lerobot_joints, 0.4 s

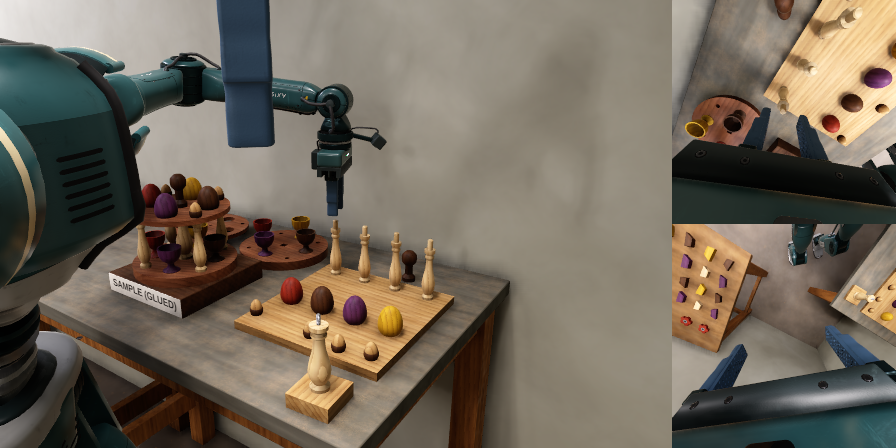R joints 5 133 27 112 -37 97 -146, 298 -291 456, 0 0 -100, 0 100 0, 110. L joints 104 73 -111 95 -87 83 0, 440 437 165, 0 1 -100, -35 -94 0, 38. Torso joints 464. Base. Camera 303 -603 492, 12 94 -33, 99 -13 -1
{"right_j1.pos": 5.5, "right_j2.pos": 133.4, "right_j3.pos": 27.1, "right_j4.pos": 111.8, "right_j5.pos": -37.3, "right_j6.pos": 97.5, "right_j7.pos": -145.5, "right_grip.pos": 100, "left_j1.pos": 104.4, "left_j2.pos": 73.5, "left_j3.pos": -110.5, "left_j4.pos": 94.9, "left_j5.pos": -86.7, "left_j6.pos": 83.3, "left_j7.pos": 0.3, "left_grip.pos": 34, "t1.pos": 463.7, "forward.pos": 0.0, "left.pos": 0.0, "turn_left.pos": 0.0}

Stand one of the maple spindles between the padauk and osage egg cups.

{"right_j1.pos": 5.5, "right_j2.pos": 133.3, "right_j3.pos": 27.1, "right_j4.pos": 111.8, "right_j5.pos": -37.3, "right_j6.pos": 97.5, "right_j7.pos": -145.5, "right_grip.pos": 100, "left_j1.pos": 100.8, "left_j2.pos": 72.9, "left_j3.pos": -111.4, "left_j4.pos": 94.1, "left_j5.pos": -87.8, "left_j6.pos": 79.1, "left_j7.pos": 0.2, "left_grip.pos": 34, "t1.pos": 463.6, "forward.pos": 0.0, "left.pos": 0.0, "turn_left.pos": 0.0}
